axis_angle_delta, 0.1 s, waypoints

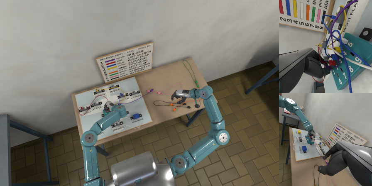R 471 -391 243, -3 31 -95, 75 63 18, 15, tips 15 25 125, 15 68 126, 7 43 74. L 632 94 60, 0 59 -81, -99 -11 -8, 0, tips 13 -41 124, 15 -66 125, 7 -45 63. Base. Camera 97 -28 1356, 41 -12 -90, -32 -95 -2

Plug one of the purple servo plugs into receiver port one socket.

right position: 0.1 0.1 -0.1; rotation: -0.98 -0.17 0.07 0.4; gripper: 1.6; thumb: 0.0 -0.1 0.0; index: -0.1 0.0 0.0; middle: 0.0 0.0 0.0
left position: 0.1 0.2 -0.2; rotation: -0.06 0.30 -0.95 4.6; gripper: 0.1; thumb: 0.4 -1.6 -0.6; index: 0.3 1.8 -0.6; middle: 0.0 0.0 0.1
base: 0.0 0.1 0.0
